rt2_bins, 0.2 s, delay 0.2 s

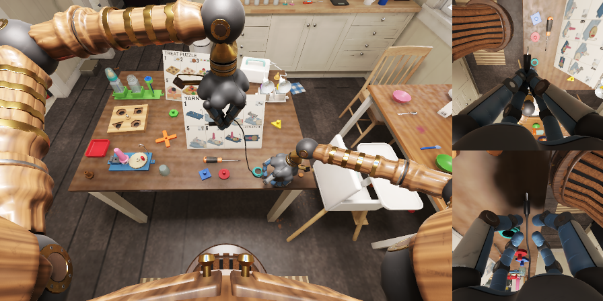R 513 -217 48, 1 33 -94, -68 69 24, 32, tips 0 -26 179, 26 0 179, 0 25 179, -25 0 179. L 503 4 482, 0 0 -100, 69 72 0, 0, tips 0 8 183, 12 -3 184, -1 -7 182, -12 1 182. Base. Head 0 57. Camera 107 -3 936, 54 0 -84, 0 -100 0

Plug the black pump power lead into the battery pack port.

0 129 130 125 110 126 129 213 128 128 128 128 128 128 128 128 128 128 128 128 128 128 128 128 128 128 255 128 128 128 128 128 128 128 128 128 128 128 128 128 128 128 128 128
